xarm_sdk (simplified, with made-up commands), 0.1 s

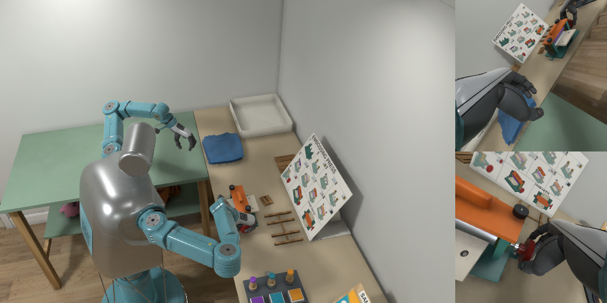R 485 -265 43, 7 14 -99, 87 -50 -1, 31, tips 15 18 124, 24 80 126, 6 47 123. L 446 231 179, 0 0 -100, -77 64 0, 35, tips 15 -22 125, 24 -72 125, 6 -72 125. Base. Camera -103 -1183 1423, 37 66 -65, 86 -51 -3
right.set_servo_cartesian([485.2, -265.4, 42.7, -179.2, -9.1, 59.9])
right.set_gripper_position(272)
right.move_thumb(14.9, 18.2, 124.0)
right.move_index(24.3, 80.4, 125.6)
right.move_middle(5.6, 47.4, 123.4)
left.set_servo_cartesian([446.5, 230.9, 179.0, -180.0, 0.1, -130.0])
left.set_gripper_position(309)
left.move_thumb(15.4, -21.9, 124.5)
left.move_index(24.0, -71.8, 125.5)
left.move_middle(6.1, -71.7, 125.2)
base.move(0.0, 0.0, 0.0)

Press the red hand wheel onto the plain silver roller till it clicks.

right.set_servo_cartesian([485.4, -264.8, 42.7, -179.2, -9.1, 59.8])
right.set_gripper_position(137)
right.move_thumb(18.9, 45.2, 117.0)
right.move_index(21.7, 56.6, 120.5)
right.move_middle(5.7, 47.5, 123.6)
left.move_thumb(15.9, -21.3, 124.9)
left.move_middle(5.9, -71.4, 124.6)
base.move(0.1, 0.0, 0.0)
